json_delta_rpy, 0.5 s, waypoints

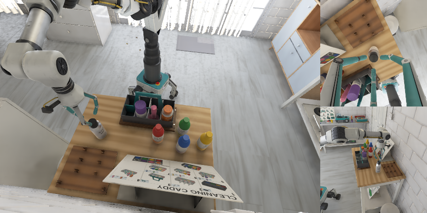R 174 -823 196, 0 0 -100, -78 63 0, 48, tips 0 -31 200, 26 15 200, -26 15 200. Base. Camera 575 -955 782, -24 48 -84, 87 48 3

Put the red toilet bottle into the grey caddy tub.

{"arm": {"position": {"x": -0.4, "y": 0.6, "z": -26.9}, "rotation": {"roll": -0.1, "pitch": 0.1, "yaw": -0.1}, "thumb": {"thumb_x": 0.0, "thumb_y": 0.2, "thumb_z": 0.2}, "index": {"index_x": 0.3, "index_y": 0.1, "index_z": 0.1}, "middle": {"middle_x": -0.4, "middle_y": -0.2, "middle_z": 0.2}}, "base": {"forward": 0.1, "left": 0.0, "turn_left": 0.0}}
